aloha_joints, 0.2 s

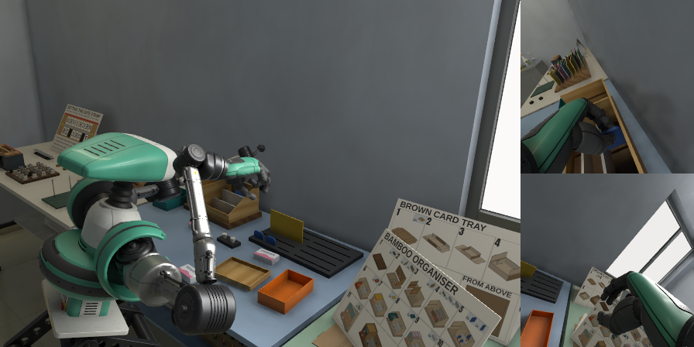R joints 121 83 -34 134 87 -95 48, 400 -268 1164, 50 1 -87, 87 0 50, 18, tips 15 30 124, 24 63 125, 7 63 125, -10 41 66, -21 39 59. L joints 96 29 -50 51 13 -109 110, 714 426 888, 28 14 -95, 29 -95 -6, 1, tips 15 -39 125, 24 -55 125, 6 -55 125, -10 -43 56, -22 -42 51. Torso joints 114. Base. Camera -158 -1230 1605, 48 81 -33, 86 -50 1
[1.671, 0.508, -0.879, 0.895, 0.227, -1.907, 1.928, 0.01, 0.015, -0.039, 0.125, 0.024, -0.055, 0.125, 0.006, -0.055, 0.125, -0.010, -0.043, 0.056, -0.022, -0.042, 0.051, 2.107, 1.441, -0.600, 2.341, 1.521, -1.662, 0.845, 0.19, 0.015, 0.030, 0.124, 0.024, 0.063, 0.125, 0.007, 0.063, 0.125, -0.010, 0.041, 0.066, -0.021, 0.039, 0.059, 0.114, 0.000, 0.000, 0.000]

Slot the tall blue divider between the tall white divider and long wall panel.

[1.657, 0.511, -0.876, 0.906, 0.227, -1.906, 1.935, 0.00, 0.017, -0.053, 0.120, 0.022, -0.046, 0.122, 0.006, -0.049, 0.122, -0.011, -0.042, 0.056, -0.022, -0.042, 0.051, 2.107, 1.441, -0.600, 2.341, 1.521, -1.662, 0.845, 0.19, 0.015, 0.031, 0.124, 0.024, 0.064, 0.125, 0.007, 0.063, 0.125, -0.010, 0.041, 0.066, -0.021, 0.039, 0.059, 0.114, 0.000, 0.000, 0.000]
